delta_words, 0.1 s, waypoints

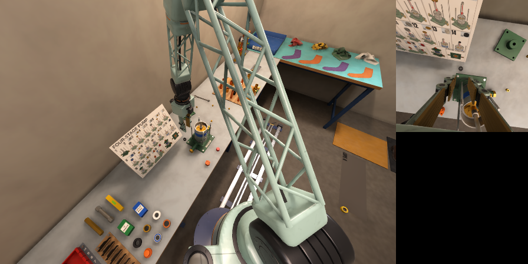R -83 789 605, 1 100 -1, 55 0 84, 40. Base. Head -2 55. Camera 1761, 0 82 58, 100 0 0

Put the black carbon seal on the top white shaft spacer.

R left 20 down 80 tipaway 0 B500500500 E503500
